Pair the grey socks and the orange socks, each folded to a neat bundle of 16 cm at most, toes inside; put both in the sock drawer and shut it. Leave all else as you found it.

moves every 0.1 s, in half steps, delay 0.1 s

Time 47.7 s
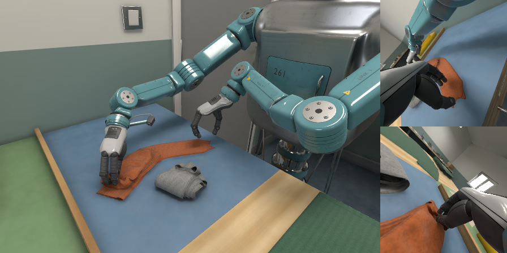C528 R451599358494595470496469405008t516536624i522559626m504559627e499553449 L515591410497600499596504526044t515483625i521424625m504423626e568552349

R498498491t500482500i499513499
R500498494500500500500t500488499m500505499
R500492494t500490499
R500482494
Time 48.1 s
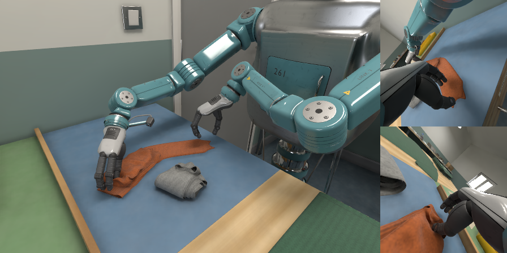C528 R450598356493595469496469405044t515517624i521576625m504576625e499552447 L515592410497600499596504526044t515483625i521424625m504423626e568552349

R500464494
R501450496t500502501
R500454498t500505501
R500466502
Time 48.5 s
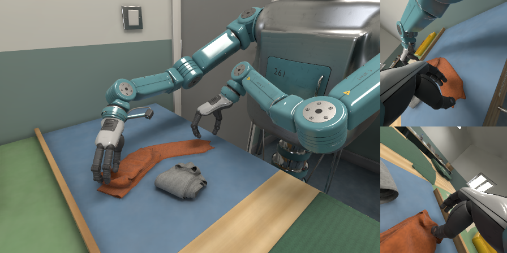C528 R451590355493595469496469405049t515513624i521576625m504577625e498550448 L515591410497600499596504526044t515483625i521424625m504423626e568552349

R500482500
hold
R500500500t500501500
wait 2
R495498511502504500500 L502520500
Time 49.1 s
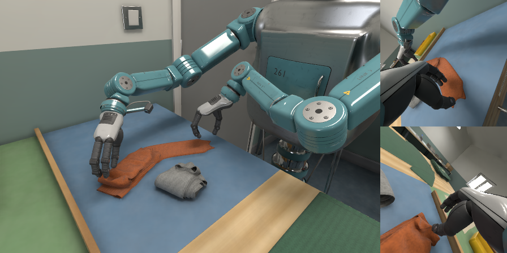C528 R450587356493595469496469405045t515517624i521576625m504577625e497549449 L515592410497600499596504526044t515483625i521424625m504423626e568552349

R490496524502508499500 L504538501
R483492543503516497500 L504544501502502500500e520528503
R475490558505522495500 L502536500t500496500i500503500m500504500e523534506
R471488567505524495500 L502526500500500500500t500494500i500505500m500506500e517526506
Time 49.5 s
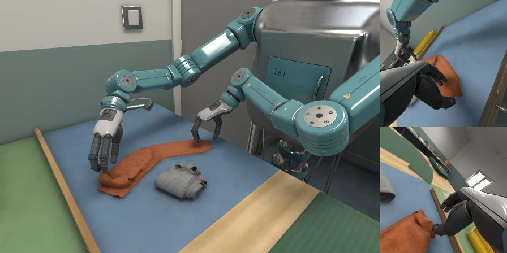C528 R448586360492595471489470405044t515517624i521576625m504577625e496550453 L516598410497600499597503526044t515483625i521424625m504423626e571555350

R470488571505526495500 L500516500t500494500m500506500
R469488575505526495500 L500508500t500495500i500505500m500506500
R467488574505526495500 Lt500495500i500505500m500506500
R467488572505526495500 Lt500494500i500505500m500506500
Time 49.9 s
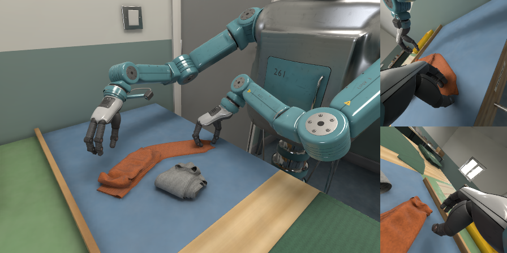C528 R442583376491597476471475408044t515517624i521576625m504577625e494552466 L516601411497600499597503525034t515478625i521429625m504430626e573559351

R467488572507526496500 Lt500494499i500505500m500506499
R470488571507526496500e495486546 Lt500493499i500505500m500506499
R472490563505524495500 Lt500494500i500505500m500506500
R478492548503518497500 Li500505500
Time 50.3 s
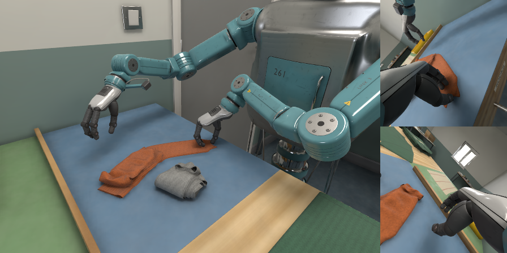C528 R435580391490598483453480414044t515517624i521576625m504577625e493550477 L516601411497600499597503525022t515473624i521436625m504437625e573559351

R486494532503510497500 Lt500496500i500505500m500505500
R492498516502506499500 Lt500494500i500505500m500506500
R497500505 Lt500493500i500505500
Lt500493500i500505500m500505500
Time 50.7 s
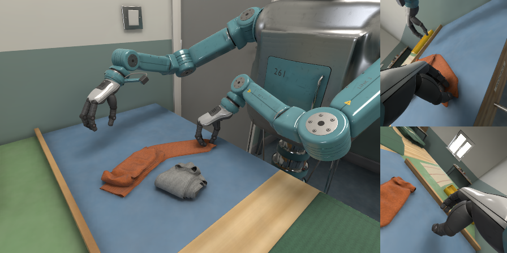C528 R432579399490598485444483419044t515517624i521576625m504577625e493549481 L516601411497600499597504525012t515469625i521442626m504443625e573559351

Lt500493499i500506500m500506500
Lt500492500i500506500m500506500
L500504498t500493500i500506499m500505500
L500498498t501492499i500506498
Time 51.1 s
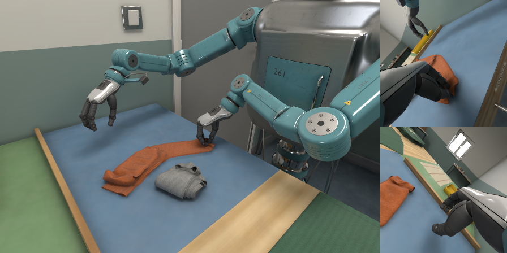C528 R432579399490598486444483419044t515517624i521576625m504577625e493549481 L516601411496600499597504526000t514462625i521447626m504450626e573559351

L497490497t501494498i499503499
L490480498t501490496i499506498m501504498
L490474498t502485495i499509497m501505497
L494482499t502484494i499511496m501506496
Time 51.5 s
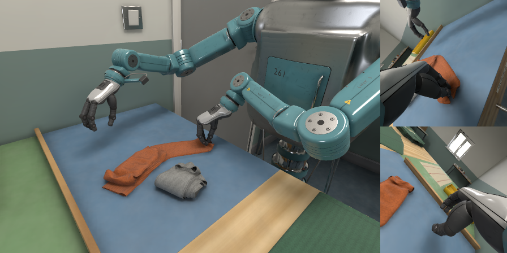C528 R432579399490598486444483419044t515517624i521576625m504577625e493549481 L515599410497600499597504526000t515460625i521450626m504451626e572558350

L498492500
hold
hold
hold
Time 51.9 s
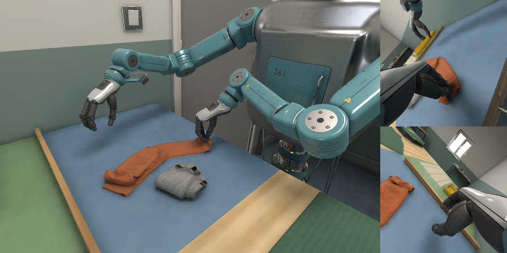C528 R432579399490598486444483419044t515517624i521576625m504577625e493549481 L514596410497600499597503526000t515458625i522451625m504451626e572557350

L494486499500498500500
L484468496500494500500
L469446492500490500500e473470508
L455430489500488502500e456438503
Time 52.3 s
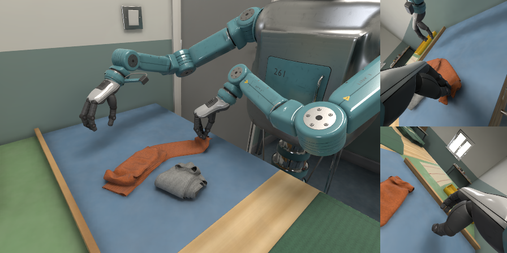C528 R432579399490598486444483419044t515517624i521576625m504577625e493549481 L512592409497600499596503528000t515458625i522451625m504451626e570556351

L440424485499486506500e447410499
L429426480496486507500e451402500
L420436476496486509500e463422507
L415448470495488511500e472436512
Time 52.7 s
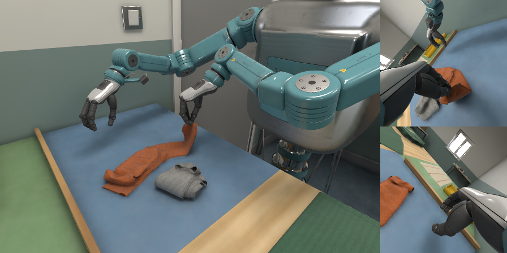C528 R432579399490598486444483419044t515517624i521576625m504577625e493549481 L499576406493600497592508538000t515458625i522451625m504451626e561539351

L411464461495486513500e480444514
L410476455495486513500e485460519
L417494446495486513500e492482516
L427512436493486513500
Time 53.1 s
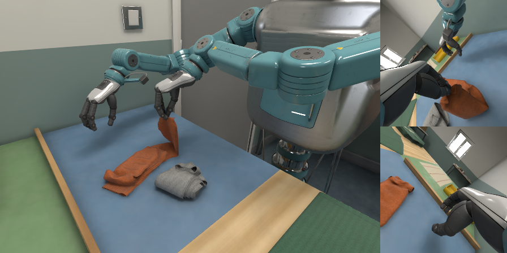C528 R432579399490598486444483419044t515517624i521576625m504577625e493549481 L480569397485599492587517546000t515458625i522451625m504451626e556528355

L440530427492486515500
L453544424494486515500
L466554432497488514500
L475560444497490514500
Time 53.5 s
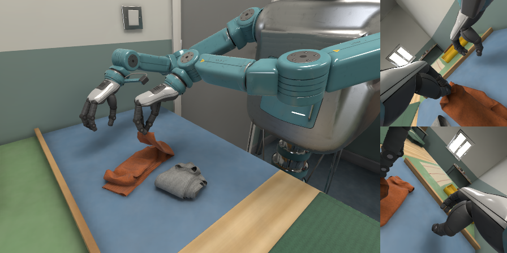C528 R432579399490598486444483419044t515517624i521576625m504577625e493549481 L467576382477596486580527554000t515458625i522451625m504451626e556529357

L481562460499492514500
L486562472500492515500
L491556477503494513500
L492546482501496511500i498509497
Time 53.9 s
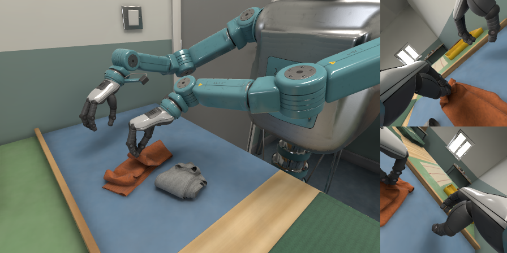C528 R432579399490598486444483419044t515517624i521576625m504577625e493549481 L463588374469594484573534559000t515458625i522451625m504451626e558537358

L494530484500496508500t501495497i499501499m500498499
L494514490t500512500i499486502m499483501
L495506495t500524501i500477502m500479501
L495500497t501523500i502475500m500477500
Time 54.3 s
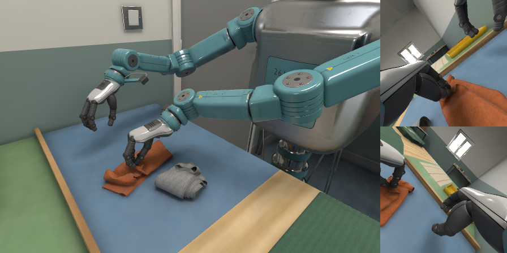C528 R432579399490598486444483419044t515517624i521576625m504577625e493549481 L462594371465592484570537561005t515464624i522447627m504442626e559540360

L495498497t500514500i499483499
L495494497i499491498
L497488497
L497480497
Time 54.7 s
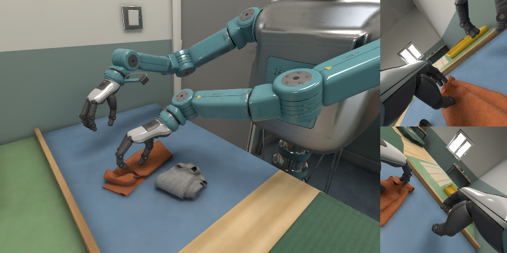C528 R432579399490598486444483419044t515517624i521576625m504577625e493549481 L461593370465592484570537560043t515482625i521425626m504424625e559540361

L499464498
L499452498
L499454498
L500466500
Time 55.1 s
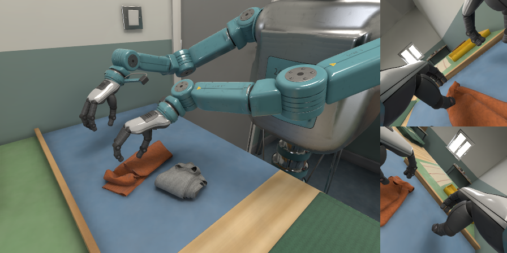C528 R432579399490598486444483419044t515517624i521576625m504577625e493549481 L460585370465592484570537560044t515483625i521424625m504424625e558537358

L500482500
hold
hold
R504502493502498500500t500502500i500498500m500498500 L516500496500502498500
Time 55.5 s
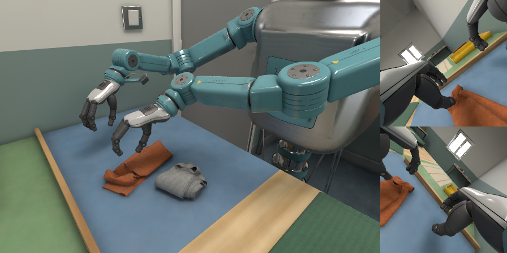C528 R432579399490598486444483419044t515517624i521576625m504577625e493549481 L460582370465592484570537560044t515483625i521424625m504424625e558536356

R511504482502496499500t500503500m500499500 L533502492501504496500
R518508468505494497500t500502500m500498500 L558502482501508494500
R525512457505494497500t500503500i500498500 L578504476502512492500
R529514450507492498500t500508499i500495499m500497500 L594504472502514490500
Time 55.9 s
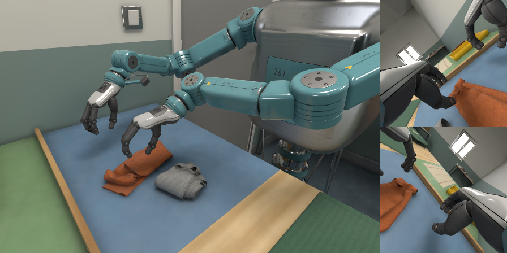C528 R435581394492599488447485417040t515519624i521575625m504575625e493549478 L469582367467593486574535558044t515483625i521424625m504424625e561537347

R532514446507492496500t500499500i501500500m500499500 L600504472503514488500e556500407
R532514446507492496500t500497500 L602502470501514488500
R530512446507490498500m500501500 L600502470501516486500
R532514446507490498500i500501500 L602504472501516486500
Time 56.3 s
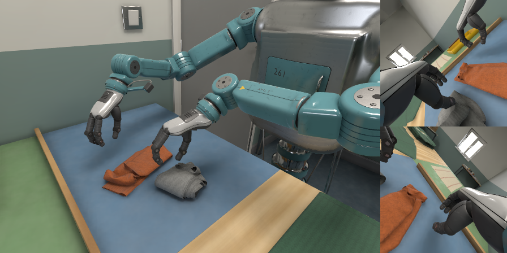C528 R441584383495600493451491413038t515520624i522574625m504573625e493549469 L490583361473596490582529550044t515483625i521424625m504424625e573538328

R532514446507492496500 L602504472503514488500e570488433
R532516448507492496500 L602504472503514488500
R530514448507492496500 L600502470501516486500
R532514446507492496500 L600504470501516486500
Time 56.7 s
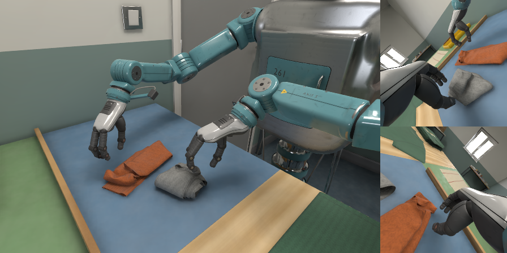C528 R448587372498600498457497410040t515519624i521574625m504574625e494549458 L512583356480598494589521541044t515483625i521424625m504424625e588536313

R532514446507490498500 L600504472501514488500
R532514448507490498500 L598504473503514488500e588476460
R526512453507492498500 L589504475503512488500e584472468
R521510464505494497500 L567502480502510490500
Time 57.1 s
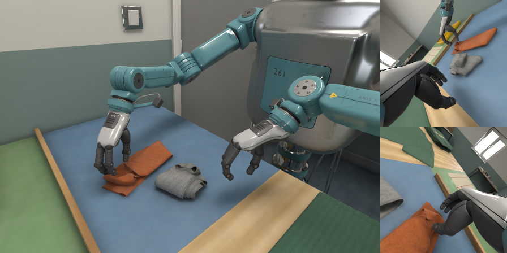C528 R455590361501600503463503407040t515519624i521574625m504574625e496547447 L533584350487599497594513531044t515483625i521424625m504424625e607533303

R514506477 L544502488501506494500
R507504489 L522502495501504496500
R501500496500500500500
hold
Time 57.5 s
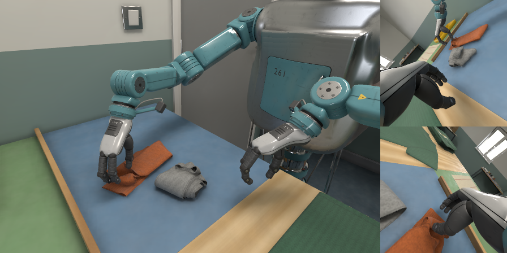C528 R457591357502600505465505406040t515519624i521574625m504574625e498545441 L541584348491600498596509527044t515483625i521424625m504424625e618530300

hold
R492520506500508500500
R485540511500516500500
R485546511500518500500
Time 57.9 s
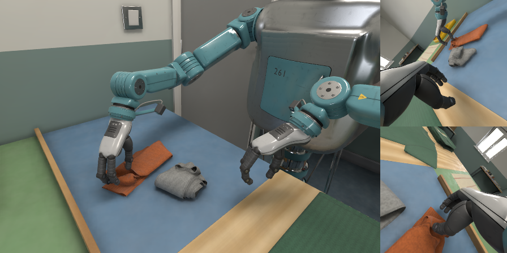C528 R456594358502600505461505408040t515519624i521574625m504574625e498545441 L541584347491600498596509527044t515483625i521424625m504424625e618530300

R490538508500514500500t500503500i500498500m500498500
R495526503t500505500i500495500m500495500
R498516500
R500508500t500504500i500495500m500495500
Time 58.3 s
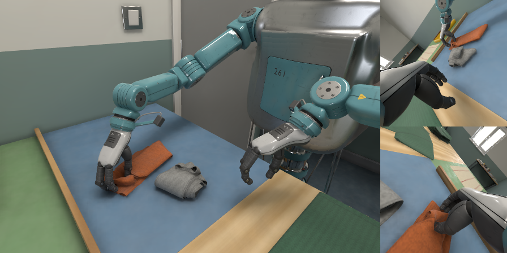C528 R454600359503600505454505411034t515522624i521571625m504571625e499548441 L541584348491600498596509527044t515483625i521424625m504424625e618530300

Rt500504500i500495500m500495500
Ri500495500m500495500
Rt500504500i500495500m500495500
Rt500505500i500495500m500495500
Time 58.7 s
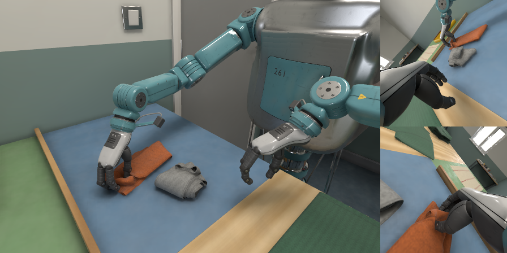C528 R454601359503600505454505411026t515524624i521565625m504565625e500548440 L541584348491600498596509527044t515483625i521424625m504424625e618530300

Rt500505500i500495500m500495500
Rt500505500i500495500m500495500
Rt500506500i500495500m500495500
R500506500t500506500i500495500m500495500
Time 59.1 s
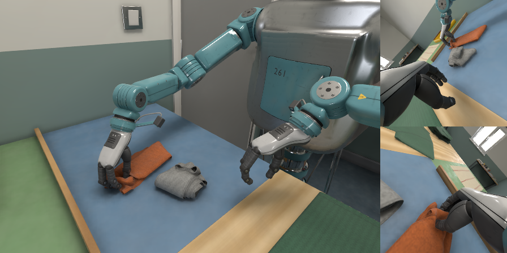C528 R454601359503600505454505411017t515527625i521559626m504559625e500548440 L541584348491600498596509527044t515483625i521424625m504424625e618530300

Rt500507500i500494500m500495500
Rt500503499i500494500m500495500
Ri500494500m500495500
Ri500493499m500494500
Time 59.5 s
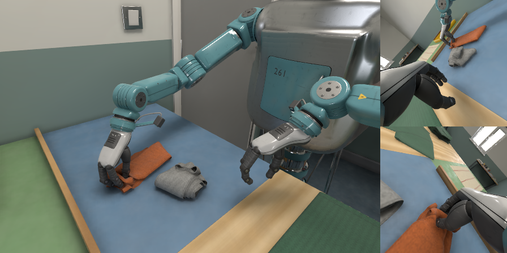C528 R454600359503600505454505411009t515529625i522553626m504553626e500548440 L541584348491600498596509527044t515483625i521424625m504424625e618530300

Rm500494499
R501500502t500507499i499496499m500498499
R502492507t501513497i499494498m500498498
R504480509t501517495i498491496m501496497
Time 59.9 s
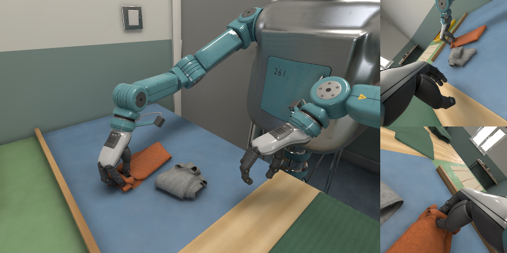C528 R455600359503600505454505411004t515530625i521549625m504550626e500548440 L541584347491600498596509527044t515483625i521424625m504424625e618530300

R504472507t501516495i499491496
R503480505
hold
Rt501515496
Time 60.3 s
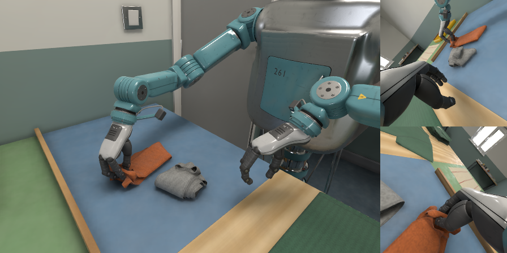C528 R455596361502600505454505411002t515532624i522549625m505550625e498548443 L541584348491600498596509527044t515483625i521424625m504424625e618530300

hold
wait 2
R501492502498504501500
R504482507495508505500
R512466519488512507500
